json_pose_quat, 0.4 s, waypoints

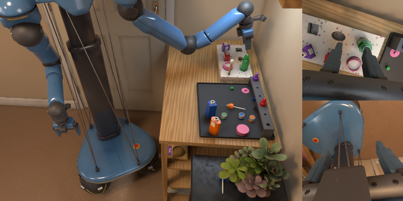R 148 -225 727, -14 2 -99, -35 -94 3, 94. L 209 811 1001, 4 27 -96, 91 -40 -7, 42. Base. Camera 1098 -106 1821, -65 25 -72, 40 91 -5
{"right": {"position": [0.148, -0.225, 0.727], "rotation": [0.002, 0.982, -0.177, -0.070], "gripper": 0.094}, "left": {"position": [0.209, 0.811, 1.001], "rotation": [0.102, -0.832, -0.537, -0.091], "gripper": 0.042}, "base": [0.000, 0.000, 0.000]}

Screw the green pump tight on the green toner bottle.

{"right": {"rotation": [0.002, 0.982, -0.176, -0.071]}, "left": {"position": [0.242, 0.801, 0.957], "rotation": [0.008, -0.859, -0.511, -0.007]}}
